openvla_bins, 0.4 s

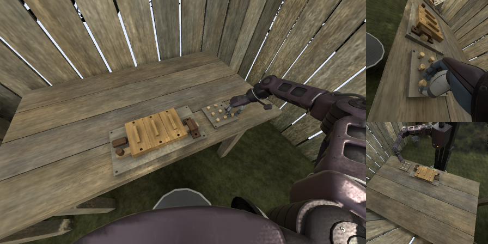R 258 -45 637, 0 57 82, -99 -8 6, 22, tips 13 23 104, 19 57 105, 6 57 105, -8 34 55, -18 33 50. Base. Camera 537, 0 -58 -82

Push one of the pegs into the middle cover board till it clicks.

128 129 129 128 128 128 62 128 127 128 128 128 128 127 127 128 128 128 128 128 128 128 128 128 128
